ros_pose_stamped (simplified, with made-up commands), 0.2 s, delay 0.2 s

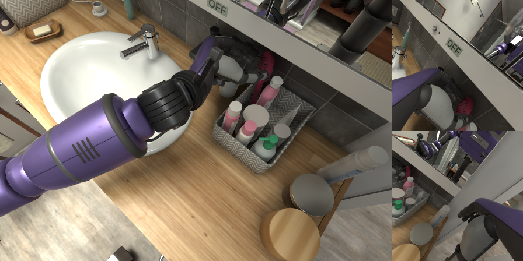R 918 -246 271, 0 0 -100, 100 0 0, 168, tips 26 -18 216, 37 182 218, 7 183 219, -22 184 213, -49 181 180. L 1101 198 184, 76 -54 -37, -53 -84 14, 54, tips 26 -42 218, 42 -123 219, 12 -122 219, -17 -73 106, -38 -70 96. Camera 648 45 660, 34 26 -90, 66 -75 3
right_pose: {position: {x: 0.9185, y: -0.2465, z: 0.2713}, orientation: {x: -0.707, y: -0.707, z: 0.002, w: 0.000}}
right_gripper: {position: 0.1680}
right_thumb: {thumb_x: 0.0262, thumb_y: -0.0185, thumb_z: 0.2162}
right_index: {index_x: 0.0369, index_y: 0.1824, index_z: 0.2183}
right_middle: {middle_x: 0.0069, middle_y: 0.1831, middle_z: 0.2193}
right_ring: {ring_x: -0.0219, ring_y: 0.1838, ring_z: 0.2128}
right_little: {little_x: -0.0491, little_y: 0.1808, little_z: 0.1800}
left_pose: {position: {x: 1.1012, y: 0.1984, z: 0.1838}, orientation: {x: 0.804, y: -0.193, z: 0.520, w: 0.212}}
left_gripper: {position: 0.0544}
left_thumb: {thumb_x: 0.0264, thumb_y: -0.0416, thumb_z: 0.2178}
left_index: {index_x: 0.0418, index_y: -0.1228, index_z: 0.2193}
left_middle: {middle_x: 0.0116, middle_y: -0.1216, middle_z: 0.2189}
left_ring: {ring_x: -0.0171, ring_y: -0.0727, ring_z: 0.1058}
left_little: {little_x: -0.0381, little_y: -0.0697, little_z: 0.0957}

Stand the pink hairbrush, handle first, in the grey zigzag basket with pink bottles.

right_pose: {position: {x: 0.9185, y: -0.2465, z: 0.2714}, orientation: {x: -0.707, y: -0.707, z: 0.001, w: -0.001}}
right_index: {index_x: 0.0369, index_y: 0.1823, index_z: 0.2183}
right_ring: {ring_x: -0.0220, ring_y: 0.1838, ring_z: 0.2128}
left_pose: {position: {x: 1.0576, y: 0.2155, z: 0.2190}, orientation: {x: 0.771, y: -0.207, z: 0.567, w: 0.202}}
left_gripper: {position: 0.0539}
left_thumb: {thumb_x: 0.0265, thumb_y: -0.0418, thumb_z: 0.2180}
left_index: {index_x: 0.0410, index_y: -0.1220, index_z: 0.2191}
left_middle: {middle_x: 0.0108, middle_y: -0.1217, middle_z: 0.2189}
left_ring: {ring_x: -0.0176, ring_y: -0.0713, ring_z: 0.1127}
left_little: {little_x: -0.0366, little_y: -0.0681, little_z: 0.1040}
